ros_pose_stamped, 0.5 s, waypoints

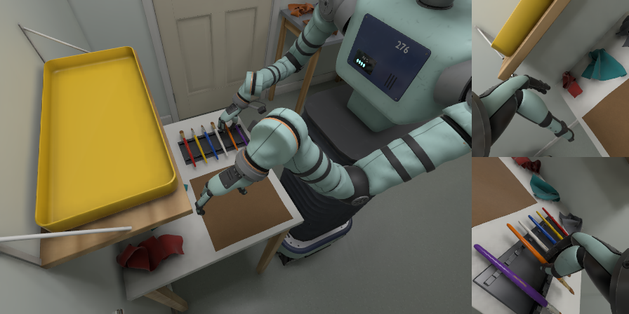R 386 -233 42, 0 0 -100, 100 1 0, 5, tips 13 30 104, 17 48 105, 3 47 106. L 548 122 245, 0 0 -100, -100 0 0, 81, tips 13 10 103, 18 -89 104, 3 -90 105. Base. Camera 626 338 709, -26 -54 -80, -92 40 3
right_pose: {position: {x: 0.3862, y: -0.2325, z: 0.0421}, orientation: {x: 0.704, y: 0.710, z: 0.002, w: 0.001}}
right_gripper: {position: 0.0052}
right_thumb: {thumb_x: 0.0127, thumb_y: 0.0297, thumb_z: 0.1045}
right_index: {index_x: 0.0171, index_y: 0.0478, index_z: 0.1053}
right_middle: {middle_x: 0.0031, middle_y: 0.0473, middle_z: 0.1057}
left_pose: {position: {x: 0.5475, y: 0.1223, z: 0.2453}, orientation: {x: 0.707, y: -0.707, z: -0.002, w: 0.000}}
left_gripper: {position: 0.0806}
left_thumb: {thumb_x: 0.0128, thumb_y: 0.0103, thumb_z: 0.1033}
left_index: {index_x: 0.0178, index_y: -0.0890, index_z: 0.1043}
left_middle: {middle_x: 0.0034, middle_y: -0.0895, middle_z: 0.1053}
base: {forward: 0.0000, left: 0.0000, turn_left: 0.000}

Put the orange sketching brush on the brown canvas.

right_pose: {position: {x: 0.3862, y: -0.2241, z: 0.0642}, orientation: {x: 0.707, y: 0.707, z: -0.001, w: 0.004}}
right_gripper: {position: 0.0000}
right_thumb: {thumb_x: 0.0135, thumb_y: 0.0412, thumb_z: 0.1009}
right_index: {index_x: 0.0169, index_y: 0.0416, index_z: 0.1031}
right_middle: {middle_x: 0.0035, middle_y: 0.0427, middle_z: 0.1037}
left_pose: {position: {x: 0.5474, y: 0.1223, z: 0.2453}, orientation: {x: 0.707, y: -0.707, z: -0.001, w: 0.000}}
base: {forward: 0.0003, left: 0.0001, turn_left: 0.000}
